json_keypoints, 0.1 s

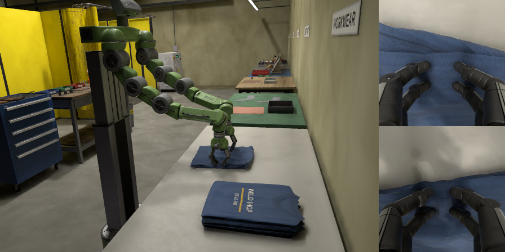R 618 -177 822, 0 1 -100, -100 2 0, 24, tips 18 -20 146, 18 20 146, -18 20 146, -18 -17 145. L 623 41 823, 0 0 -100, 100 -1 0, 35, tips 19 26 147, 18 -26 147, -18 -25 146, -18 26 146. Base. Camera 871 -1580 1448, -27 92 -28, 96 27 -5
{"right": {"points": [618.1, -178.1, 942.1, 640.2, -177.6, 822.1, 596.6, -176.8, 822.0], "thumb": [18.4, -19.9, 146.2], "index": [18.4, 19.7, 146.3], "middle": [-18.4, 19.7, 146.0], "ring": [-18.4, -17.2, 145.5]}, "left": {"points": [622.6, 41.1, 943.3, 650.5, 41.0, 823.3, 595.3, 41.7, 823.2], "thumb": [18.6, 25.6, 146.6], "index": [18.4, -25.6, 146.6], "middle": [-18.4, -25.5, 146.1], "ring": [-18.4, 25.7, 146.4]}, "base": [0.0, 0.0, 0.000]}

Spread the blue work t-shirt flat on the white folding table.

{"right": {"points": [617.8, -177.9, 939.9, 639.9, -177.6, 819.9, 596.3, -176.7, 819.8], "thumb": [18.4, -19.8, 145.7], "index": [18.4, 18.8, 145.7], "middle": [-18.4, 19.3, 145.6], "ring": [-18.4, -19.0, 146.0]}, "left": {"points": [622.7, 41.4, 941.3, 650.7, 41.5, 821.4, 595.4, 42.2, 821.2], "thumb": [18.9, 26.7, 147.2], "index": [18.4, -24.6, 146.7], "middle": [-18.4, -25.3, 146.1], "ring": [-18.4, 28.0, 147.5]}, "base": [0.1, -0.3, 0.000]}
